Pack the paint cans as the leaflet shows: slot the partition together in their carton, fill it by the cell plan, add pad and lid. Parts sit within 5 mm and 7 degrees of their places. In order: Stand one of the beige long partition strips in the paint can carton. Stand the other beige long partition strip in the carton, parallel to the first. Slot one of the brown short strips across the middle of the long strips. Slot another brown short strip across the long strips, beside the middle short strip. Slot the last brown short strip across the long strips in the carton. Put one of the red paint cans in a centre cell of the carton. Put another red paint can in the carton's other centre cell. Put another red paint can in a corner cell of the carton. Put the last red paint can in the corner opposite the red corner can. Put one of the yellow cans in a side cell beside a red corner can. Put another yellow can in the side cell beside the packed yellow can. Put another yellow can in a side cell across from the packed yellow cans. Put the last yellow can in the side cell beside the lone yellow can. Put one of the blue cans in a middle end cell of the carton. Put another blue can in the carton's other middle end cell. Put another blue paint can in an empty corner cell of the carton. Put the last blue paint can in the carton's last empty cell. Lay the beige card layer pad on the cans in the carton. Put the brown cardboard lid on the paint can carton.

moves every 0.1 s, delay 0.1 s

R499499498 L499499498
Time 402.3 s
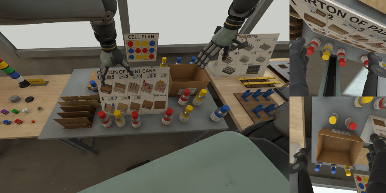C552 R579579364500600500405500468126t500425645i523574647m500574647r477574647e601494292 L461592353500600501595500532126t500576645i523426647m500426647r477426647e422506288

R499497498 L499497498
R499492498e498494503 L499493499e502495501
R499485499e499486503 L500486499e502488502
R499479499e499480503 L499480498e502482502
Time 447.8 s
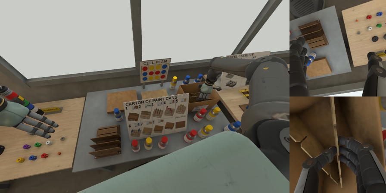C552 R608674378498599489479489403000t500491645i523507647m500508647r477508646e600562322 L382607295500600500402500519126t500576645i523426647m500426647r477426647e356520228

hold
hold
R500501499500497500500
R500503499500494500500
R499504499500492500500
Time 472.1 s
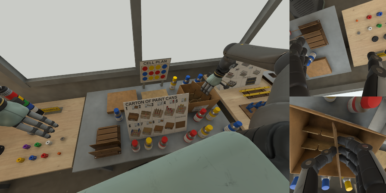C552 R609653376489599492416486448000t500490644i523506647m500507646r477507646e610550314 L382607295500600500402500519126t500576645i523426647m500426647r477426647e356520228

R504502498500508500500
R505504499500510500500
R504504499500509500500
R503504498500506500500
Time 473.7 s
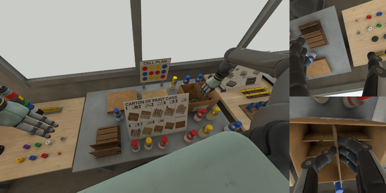C552 R609657376487599495405486472000t500490644i523506647m500507646r477507646e612553312 L382607295500600500402500519126t500576645i523426647m500426647r477426647e356520228

R497499497500504500500
R497499497500505500500
R497499498500505500500
R497499498500504500500
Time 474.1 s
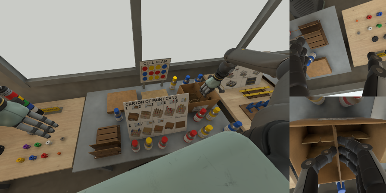C552 R608658375487599496403486478000t500490644i523506647m500507646r477507646e613553311 L382607295500600500402500519126t500576645i523426647m500426647r477426647e356520228

R497499498500504500500
R497499498500504500500
R498500498
R499502498501501500500
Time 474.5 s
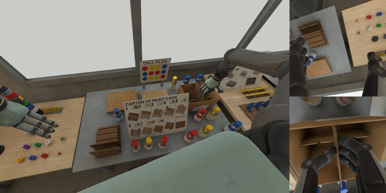C552 R607658375486599496402486484000t500490644i523506647m500507646r477507646e614553310 L382607295500600500402500519126t500576645i523426647m500426647r477426647e356520228

R499503498
R499505498
R499508499
R499511499
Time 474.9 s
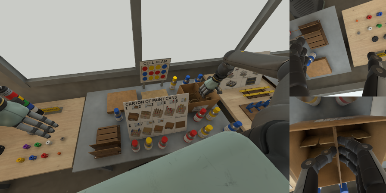C552 R607660375486599497402486484000t500490644i523506647m500507646r477507646e614554310 L382607295500600500402500519126t500576645i523426647m500426647r477426647e356520228

R498511499
R498506499
hold
R500498498
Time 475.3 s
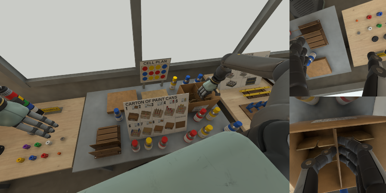C552 R606664375486599497402486484000t500490644i523506647m500507646r477507646e613555311 L382607295500600500402500519126t500576645i523426647m500426647r477426647e356520228

hold
hold
hold
R498501499t500510496i500493497m500496499r500494497
R497504498t500511495m500495498
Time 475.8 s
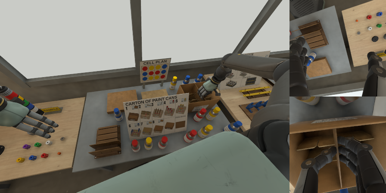C552 R606664375486599497402486484000t500490644i523506647m500507646r477507646e613555311 L382607295500600500402500519126t500576645i523426647m500426647r477426647e356520228

R497505498i500492496r500493497
R497505498
R498506498
R499507499
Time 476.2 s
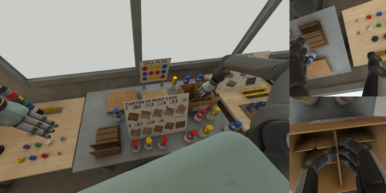C552 R605666375486599497402486484000t500490644i523505646m500506646r477506646e612556312 L382607295500600500402500519126t500576645i523426647m500426647r477426647e356520228

R500507499
R499508499
R499510499
R500513499
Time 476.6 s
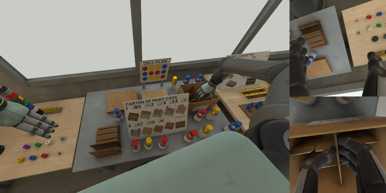C552 R605670375486599497402486484000t500490644i523505646m500506646r477507646e611558313 L382607295500600500402500519126t500576645i523426647m500426647r477426647e356520228

R500514498
R500513498
R499510499
R500507499
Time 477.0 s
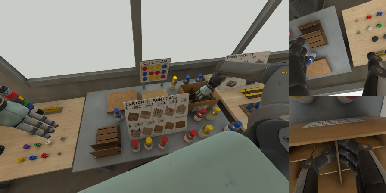C552 R605676375486599497402486484000t500490644i523505646m500506646r477507646e609561314 L382607295500600500402500519126t500576645i523426647m500426647r477426647e356520228

R500503499
hold
hold
hold
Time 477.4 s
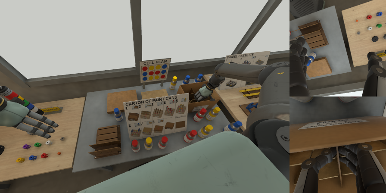C552 R605678375486599497402486484000t500490644i523505646m500506646r477507646e608562315 L382607295500600500402500519126t500576645i523426647m500426647r477426647e356520228

Rt500506498i500497499m500498500r500497499
Rt500499500i500499500m500499500r500499500
Ri500501500m500501500r500501500
hold
Rt500499500i500501500m500502500r500501500
Ri500501500r500502500
Rt500498500i500502500m500502500r500503500
Rt500498500r500502500
Ri500502500m500502500r500502500
